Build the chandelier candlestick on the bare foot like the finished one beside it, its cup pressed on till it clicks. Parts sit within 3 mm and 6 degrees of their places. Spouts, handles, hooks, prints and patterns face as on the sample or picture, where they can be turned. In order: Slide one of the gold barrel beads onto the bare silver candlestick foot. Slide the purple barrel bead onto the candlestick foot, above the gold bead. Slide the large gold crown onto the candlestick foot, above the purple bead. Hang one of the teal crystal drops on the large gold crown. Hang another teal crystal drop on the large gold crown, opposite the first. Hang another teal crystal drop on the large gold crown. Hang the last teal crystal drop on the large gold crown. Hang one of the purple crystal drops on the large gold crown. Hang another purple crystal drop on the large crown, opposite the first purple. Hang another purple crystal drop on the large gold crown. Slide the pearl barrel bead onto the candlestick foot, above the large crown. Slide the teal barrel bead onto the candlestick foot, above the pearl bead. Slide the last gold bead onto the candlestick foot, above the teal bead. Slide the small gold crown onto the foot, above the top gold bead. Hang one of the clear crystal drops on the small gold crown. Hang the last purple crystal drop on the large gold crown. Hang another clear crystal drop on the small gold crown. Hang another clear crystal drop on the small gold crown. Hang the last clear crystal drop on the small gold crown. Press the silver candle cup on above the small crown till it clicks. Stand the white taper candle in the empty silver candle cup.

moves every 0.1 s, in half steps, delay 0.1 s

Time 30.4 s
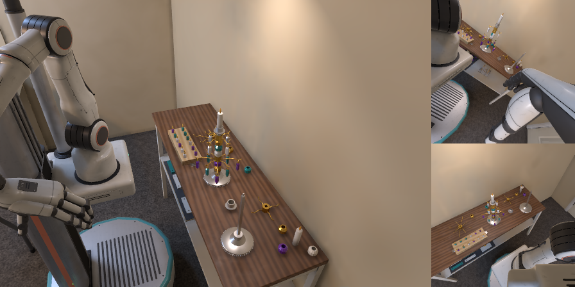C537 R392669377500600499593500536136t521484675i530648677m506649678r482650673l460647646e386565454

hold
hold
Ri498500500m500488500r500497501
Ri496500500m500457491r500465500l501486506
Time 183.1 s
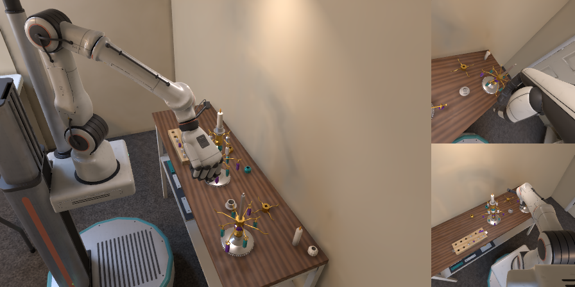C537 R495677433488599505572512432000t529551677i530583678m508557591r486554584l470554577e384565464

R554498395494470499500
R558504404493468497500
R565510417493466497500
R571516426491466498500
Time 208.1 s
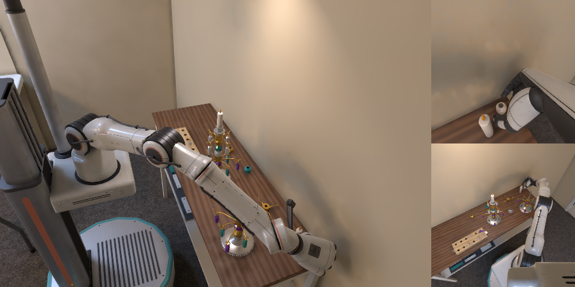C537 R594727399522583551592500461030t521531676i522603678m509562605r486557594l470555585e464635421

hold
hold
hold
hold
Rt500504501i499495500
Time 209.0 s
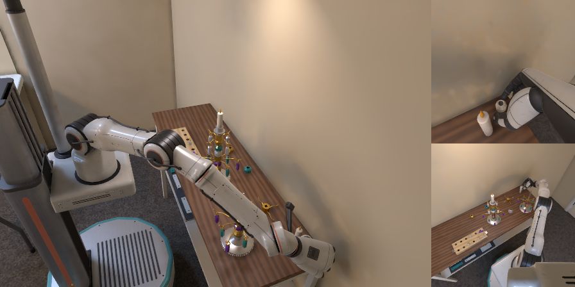C537 R594729399522583551592500460024t521535677i521598678m509562605r486557594l470555585e465636421

Rt500504500i500494500
Rt500505500i500494500
Rt500505500i500494500
Rt500501500i500498500
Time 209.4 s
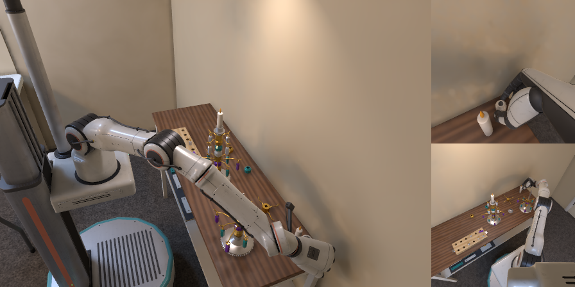C537 R594729399522583551592500460016t521540677i522592679m509562605r486557594l470555585e465636421

Rt500505498i501493498m500500499r500500498l500500499
Rt501511497i502488496m500500496r500500496l501500496
Rt501516495i502484495m500500495
Ri502486496m500500495r500500496l501501496
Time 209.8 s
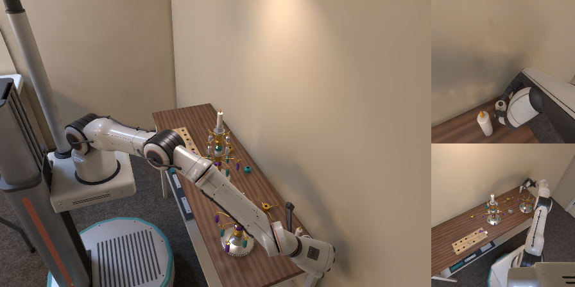C537 R594729399522583551592500460014t521540677i522589678m509562603r486557592l470555582e465636421

R498494500t502517496i502486496m500500495r499500496l501501496
R498488500t502516496m500500496r499500496
R498480500m500500496r500501496l500501497
R496472503m500500496r500501496l500501497
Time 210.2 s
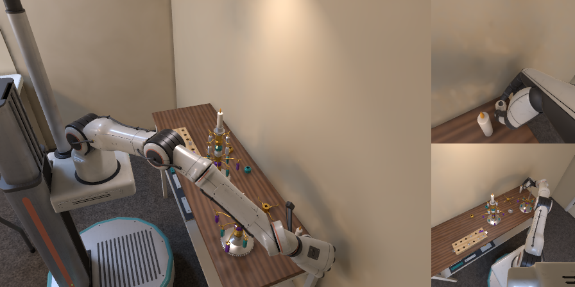C537 R594728399522583551592500460014t521541676i522589678m509562597r486557587l470557578e465636421

R496464503
R496456499m500500496r500501496l500501497
R491448494m500500496l500501497
R481438488
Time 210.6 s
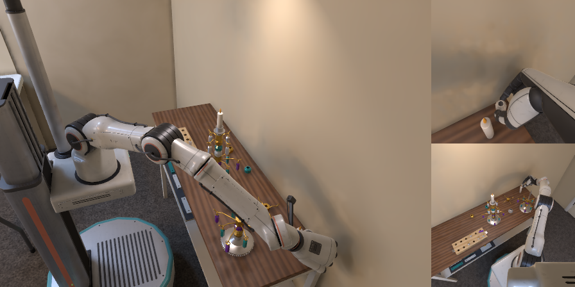C537 R594720399523583551592499460014t521541676i522589678m509563592r486558582l469558574e464631422

R469430486m500501497r499502498l500501498
R458424484500498500500
R447422489
R437422491
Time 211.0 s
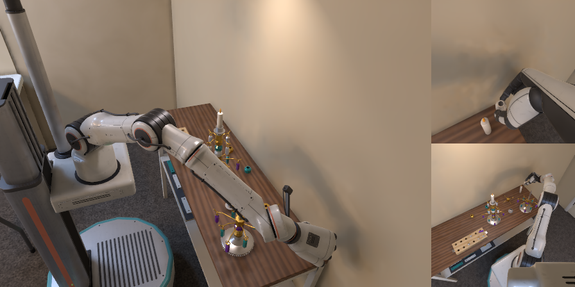C537 R587705396523583551592499460014t521541676i522589678m510563589r486560580l469559572e459619422

R430424496
R422426500
R414426501
R411428506
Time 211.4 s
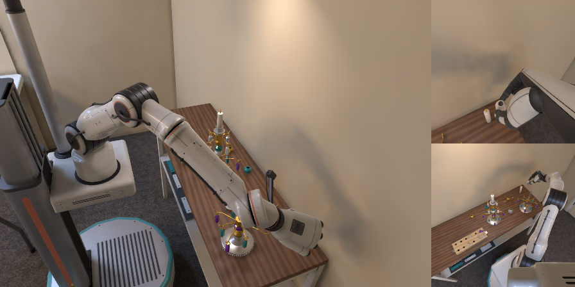C537 R571690394524583551592498460014t521541676i522589678m510564589r486560580l469559572e447600424

R410430508
R408432511
R408436511
R413440514
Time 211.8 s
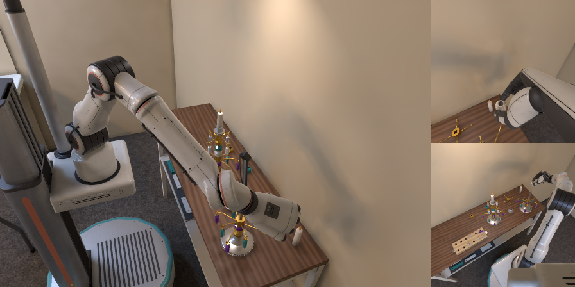C537 R552675396524583550591498460014t521541676i522589678m510564589r486560580l469559572e432584430

R417446515
R424452516
R430460517
R440468516
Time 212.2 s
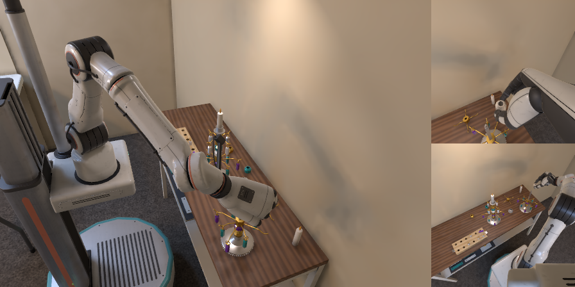C537 R535664399524583550592498460014t521541676i522589678m510564589r486560580l469559572e418574437

R452476516500498502500
R468486513
R479492508
R491496504
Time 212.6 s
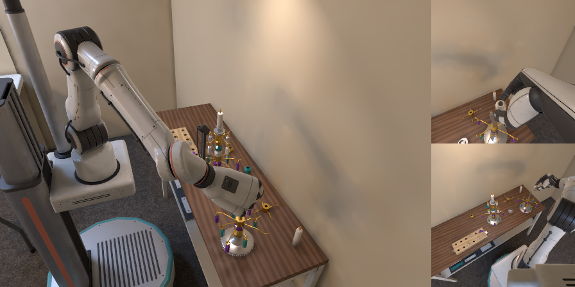C537 R526660401523583550592498460014t521541676i522589678m510564589r486560580l469559572e410570443

hold
hold
hold
R498498500
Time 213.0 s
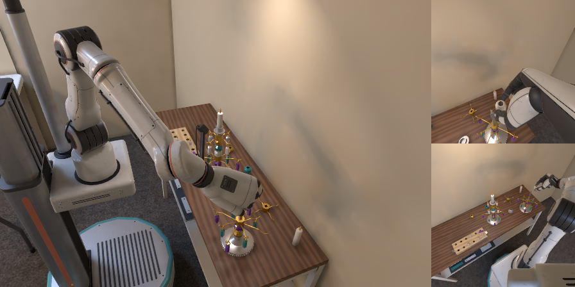C537 R525660402523583551592499461014t521541676i522589678m510564589r486560580l469559572e409570444

hold
R498498502
R499500506
R501500516
R501502524
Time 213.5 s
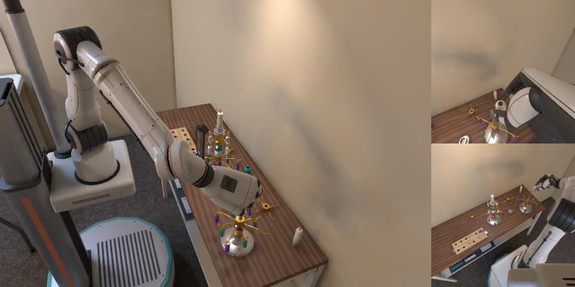C537 R525660402523583551592499461014t521541676i522589678m510564589r486560580l469559572e409570444

R502506530498500500500
R505508532
R503512526
R501516514
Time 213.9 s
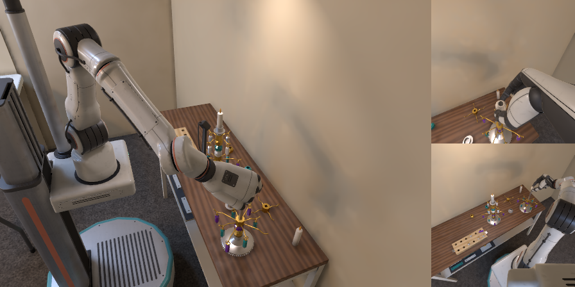C537 R526662408522584550592499461014t521541676i522589678m510564589r486560580l469559572e408569446

R499522506
R498528502
R498538502
R498546500
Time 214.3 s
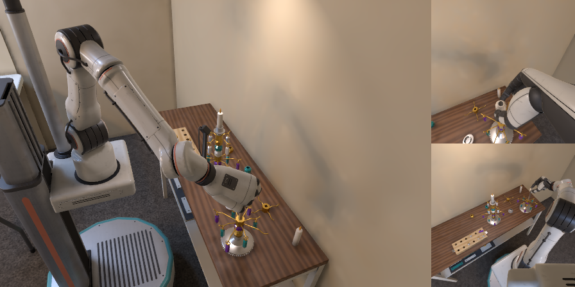C537 R526667409522583550592499461014t521541676i522589678m510564589r486560580l469559572e410569446

R498556500
R498564500
R498570502
R498568502
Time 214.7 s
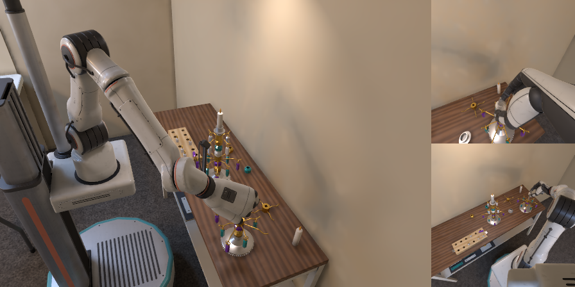C537 R526680409522583551592499461014t521541676i522589678m510564589r486560580l469559572e414571442

R498560502
R498550500498502500500
R498536500
R498522500
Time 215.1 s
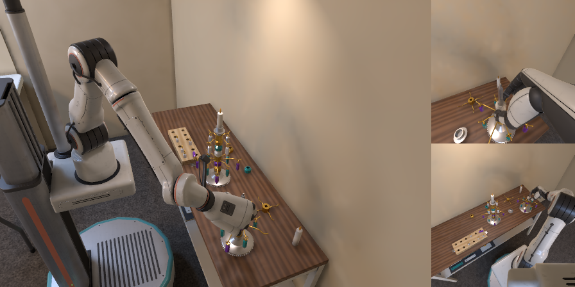C537 R527693409522584550592500460014t521541676i522589678m510564589r486560580l469559572e420575437

R498510500
R498504502
hold
hold
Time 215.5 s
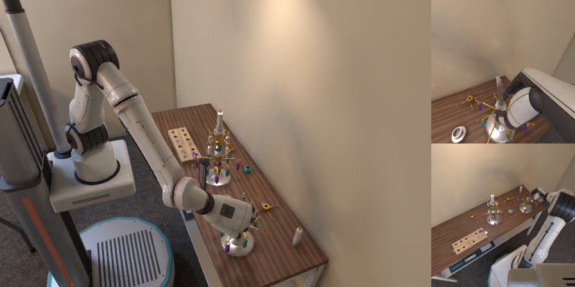C537 R527695409522584550592499460014t521541676i522589678m510564589r486560580l469559572e421576436

hold
hold
R500500502
R500502502
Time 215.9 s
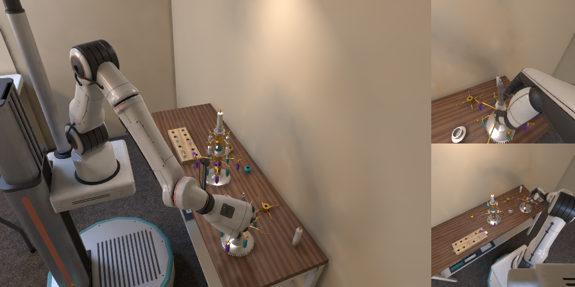C537 R527695409522584550592499460014t521541676i522589678m510564589r486560580l469559572e421576436

hold
hold
Rt502512497i502488497r500501499
Rt501505499i501496499
